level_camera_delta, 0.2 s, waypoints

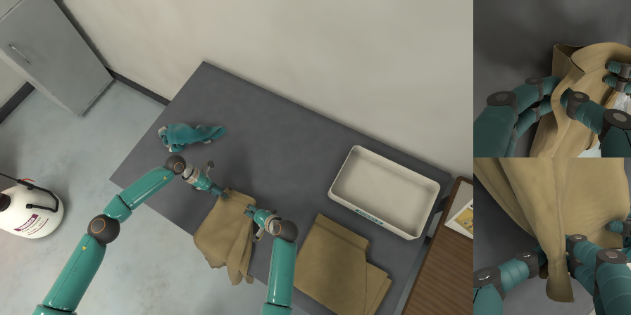R -57 1115 249, -48 76 44, -70 -63 34, 0, tips 0 -10 143, 12 6 146, -12 8 147. L -165 1116 317, 60 76 -26, 59 -64 -49, 0, tips 0 12 145, 12 1 146, -12 -1 146. Base. Camera 1170, -9 92 39, 99 10 0

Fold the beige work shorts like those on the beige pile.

R503500502499501500500t500525485i500477487m500476486 L500500504499500501500t500469481i500521487m500520487 B500500500
